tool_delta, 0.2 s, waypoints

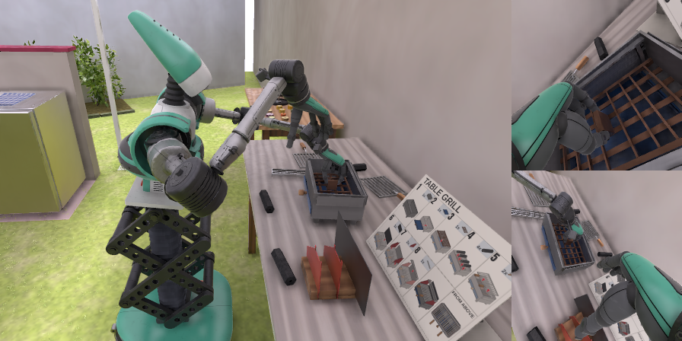R 142 325 836, 1 100 0, 76 -1 65, 96, tips 15 -12 123, 21 106 124, 4 106 125, -13 107 122, -28 104 102. L 313 602 1104, 1 100 0, -100 1 5, 18, tips 15 -24 124, 15 -70 125, 6 -44 63, -10 -42 56, -22 -41 51. Base. Camera 709, 1 45 89, 100 -2 0

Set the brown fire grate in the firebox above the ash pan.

R501499499500500500500 L499501499500500500499t500501500i500499500m500500500r500500500l500500500 B500500500
